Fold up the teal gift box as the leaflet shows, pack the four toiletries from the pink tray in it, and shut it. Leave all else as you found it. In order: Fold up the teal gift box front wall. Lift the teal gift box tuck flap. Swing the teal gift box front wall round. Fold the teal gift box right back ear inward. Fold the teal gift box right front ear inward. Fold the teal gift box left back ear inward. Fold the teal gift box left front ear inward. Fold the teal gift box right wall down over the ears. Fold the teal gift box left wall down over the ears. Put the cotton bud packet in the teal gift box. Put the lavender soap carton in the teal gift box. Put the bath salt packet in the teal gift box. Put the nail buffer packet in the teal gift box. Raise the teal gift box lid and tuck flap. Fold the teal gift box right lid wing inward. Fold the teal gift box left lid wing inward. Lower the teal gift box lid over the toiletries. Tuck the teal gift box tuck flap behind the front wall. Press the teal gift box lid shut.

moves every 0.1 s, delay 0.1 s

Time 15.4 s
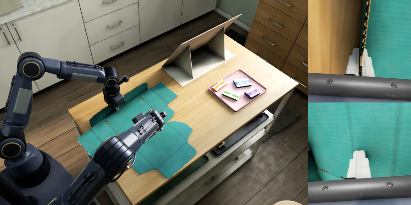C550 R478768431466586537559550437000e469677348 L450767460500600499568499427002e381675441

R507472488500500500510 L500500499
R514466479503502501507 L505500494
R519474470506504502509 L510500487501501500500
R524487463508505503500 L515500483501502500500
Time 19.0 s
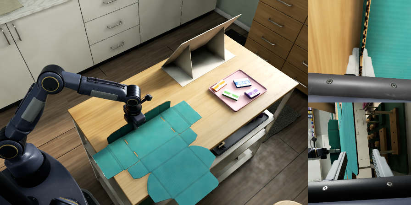C550 R541769342481528594519595475046e489703294 L475767433500600500561500420002e402682430

R480498526
R480498527e495485511
R481498525
R488498516
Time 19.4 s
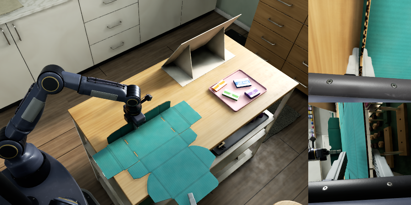C550 R532768353482528594518595475046e486696297 L475767433500600500561500420002e402682430

R495499505
hold
R499499500500500500460
R499499500500500500460
R499499500500500499460
hold
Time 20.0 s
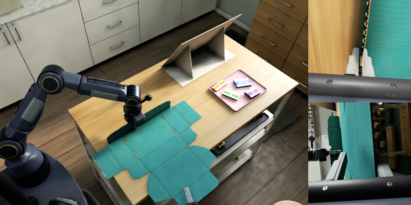C550 R531768356482528594518595475046e486695298 L475767433500600500561500420002e402682430

R499499500500500500500
R499499500500500500469
hold
hold
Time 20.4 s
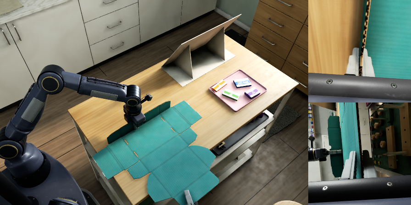C550 R531768356482528594519595476003e486695298 L475767433500600500561500420002e402682430

hold
hold
L499500500500500500537
hold
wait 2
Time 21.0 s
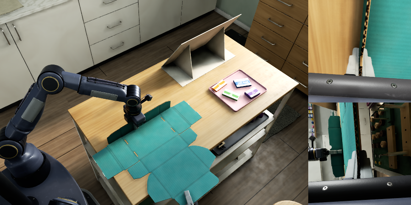C550 R531768356482527594518595476002e486696298 L475767433500600500561500420002e402682430

hold
hold
hold
hold
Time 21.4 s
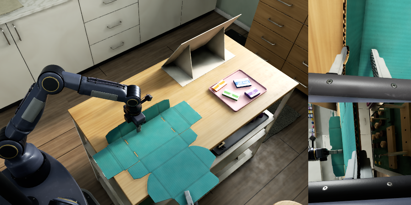C550 R531768356482527594518595476002e486696298 L476767433500600500561500420040e402682430

L501499497
L506499490
L508502488
L505508493
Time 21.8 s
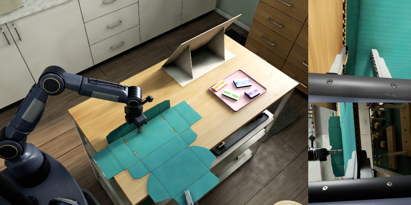C550 R531768356482527594518595476002e486696298 L478768430499600500560500420040e404683429

R497503503498500498500 L500509499
R493509507495500496500 L498505500
R489510513492500495500 L498505500
R486506519491500494500
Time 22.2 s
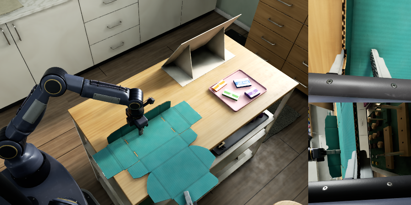C550 R530770356483532593521594472002e486695298 L478769430500600500561500420039e404684429

R483498523493499494500
R482489526495499496500
R480477528498498498500
R482469526500498500500
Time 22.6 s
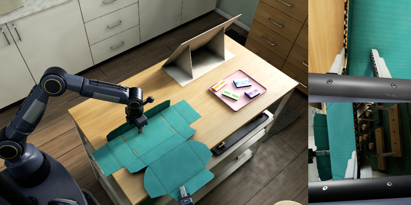C550 R525766363487543589528588462002e479684302 L477769432499600501561501421040e404684429

R488464516
R493459508
R493457507499498500500
R490457513497499498500
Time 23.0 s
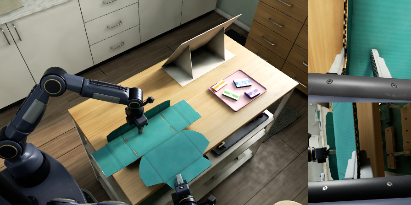C550 R522750367487544589529588461002e470676303 L478769432499600501561501421040e404684429

R484457520495499496500
R480460525495499496500
R477463529494499495500
R475468531493499495500
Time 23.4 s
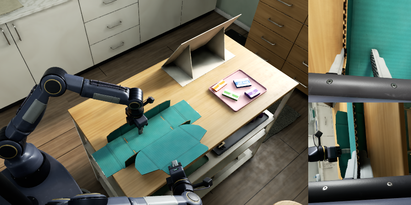C550 R516733376490552585534582454002e456666304 L478769431499600501561501421040e404684429

R474473533493499495500
R473477534493499495500
R473482533494499495500
R476488529495499496500
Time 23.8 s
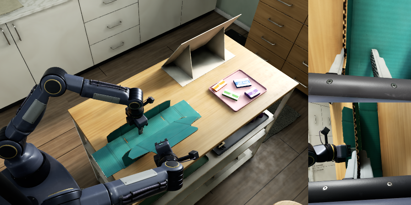C550 R506724389495562579541573445002e446662304 L478769431500600501561501421040e404684429

R478492527496498497500
R481495523
R486498516499499500500
R492500508499499500500
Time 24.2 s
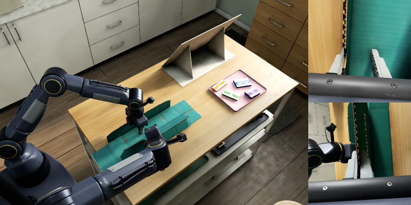C550 R499721397497565576543570443002e444662304 L478769431500600501561501421040e404684429

hold
hold
R508498486501499501500
R519496472502499502500
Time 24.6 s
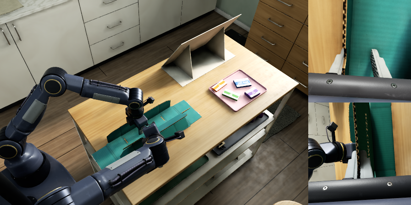C550 R500720397497565576543569442002e444661304 L478769431500600501561501421040e404684429

R523498466503500503500
R522504467504500503500
R522510468504500504500
R522515468504500504500 L499504497
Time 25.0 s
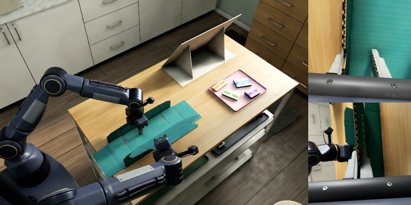C550 R509720384495561579541573446002e445662303 L478769431500600500561500421040e404684429

R522518468504500504500 L498499500500501500500
R520518471504500503500 L497494503500501500480
R512511481503500502500 L493493510500501500500
L489496514
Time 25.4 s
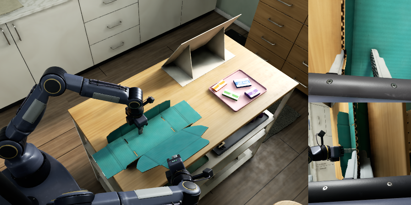C550 R519728371491555583537579451002e453665304 L477767432500600500560500420040e403683430

L491499510
hold
hold
R499500500500500500540 L499499500
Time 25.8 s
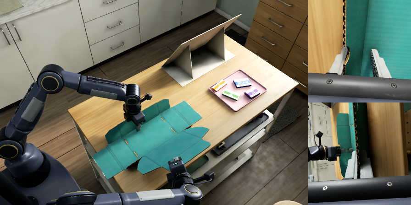C550 R519728371491556583537579451002e453665304 L475767435500600500560500420040e401682431

R499500500500500500540
R499499500500500500540 L498500500500500500472
R499499500500500500535
hold
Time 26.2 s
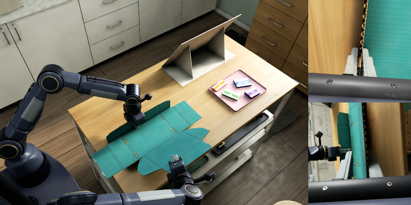C550 R519728371491555583537579451038e454665304 L475767435500600500560500420003e401682431

hold
hold
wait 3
R486494483500500500503
R473489465499500500512 L499500500
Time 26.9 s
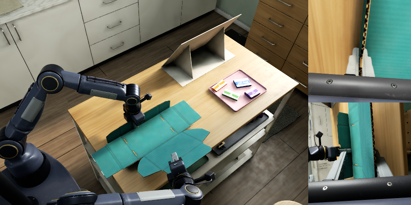C550 R518728371491555583537579451044e451664303 L475767435500600500560500420002e401682431

R464487459497500499500
R462491466494498498523
R458495472489496497500
R454498475485495496519
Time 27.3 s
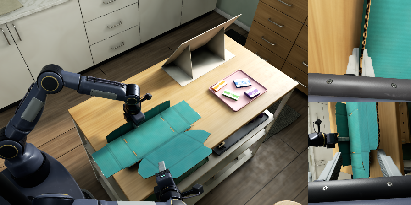C550 R504724355492561579539575447073e433660301 L475767435500600500560500420002e401682431

R453499478483494496500
R452500479482494496519
R455500481482494496500e454500501
R462500484481494496506e461502503
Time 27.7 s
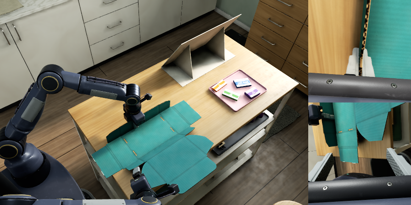C550 R485724346491578562548558434106e412659300 L475767435500600500560500420002e401682431

R482501494481494496500
R504503505482494496500
R524503515483494496500
R535504521483494495500
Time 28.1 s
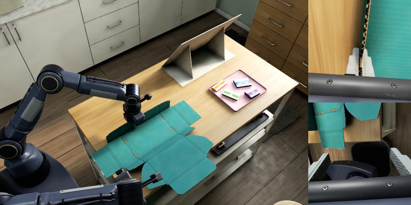C550 R481725344492592538556535425110e414659300 L475767435500600500560500420002e401682431

R540504524482494495500
R540503524483494495500 L499500500
R541503524483495495500
R538503523484495495500
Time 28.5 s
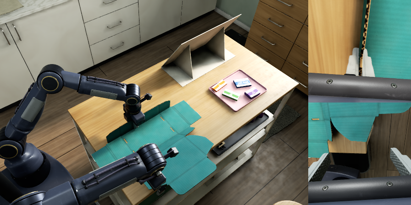C550 R498726354496599512565512425110e441661302 L475767435500600500560500420002e401682431

R523501514490497496500
R508500505
R499499499
hold
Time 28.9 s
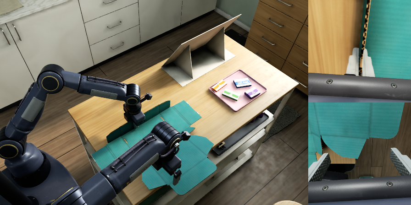C550 R507727359500600500568500426110e451664304 L475767435500600500560500420002e401682431

hold
hold
hold
R498500499
hold
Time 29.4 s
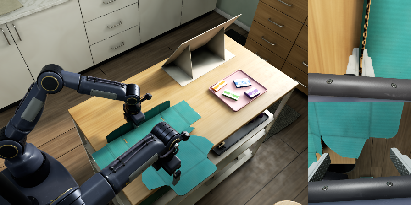C550 R507727359500600500568500426110e450664304 L475767435500600500560500420002e401682431

R499499499
hold
hold
L497497499496499493500
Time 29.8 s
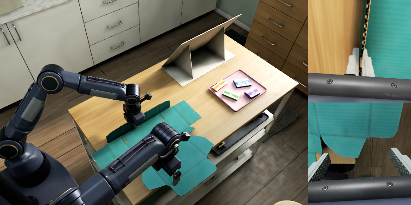C550 R507727359500600500568500426110e450664304 L475767435500600500560500420002e401682431

L494494499493497487500
L493492499492496483500
L493491498492496483500
L492493497494494485500
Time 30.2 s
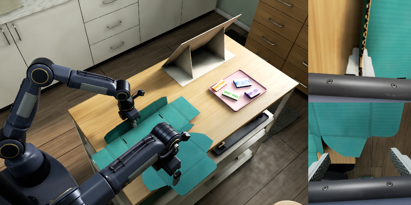C550 R507727359500600500568500426110e450664304 L473764434521597488561478424002e388676437

L491495495495490487500
L488497493496486490500
L486499492497483492500
L485500490498482493500
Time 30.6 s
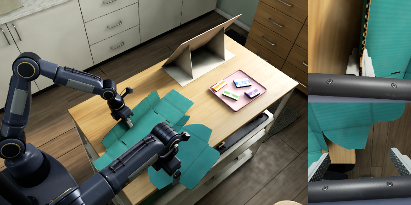C550 R507727359500600500568500426110e450664304 L468763431536592487570464439002e378671436

L486500490498483494500
L486500491499482495500
L487500491500482496500
L488500490501482498500
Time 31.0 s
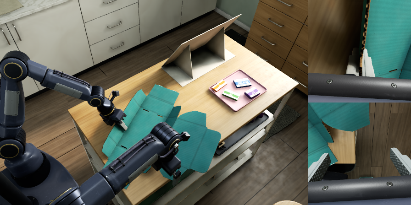C550 R507727359500600500568500426110e450664304 L462763427545589494581457461002e372665429

L490500490501482500500
L491500490501481500500
L491500490502481500500
L491500490502482500500
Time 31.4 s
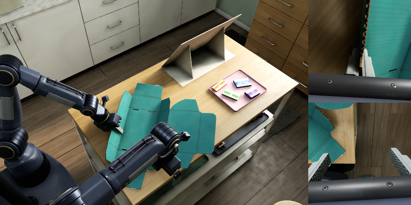C550 R507727359500600500568500426110e450664304 L458763423545589506589456485002e372661416

L492500491502482500500e503495470
L493500492501481500500e505496469
L495500492502481500500e506497466
L496500492502482500500e507499466
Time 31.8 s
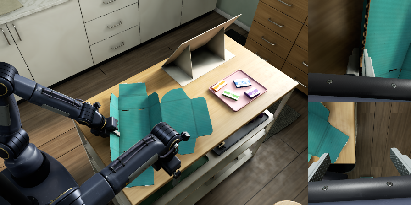C550 R507727359500600500568500426110e451664304 L456763419542589518589456509002e373659404

L495500492501482501500
L495500493501481501500
L497500493502481500500
L498500494502482500500
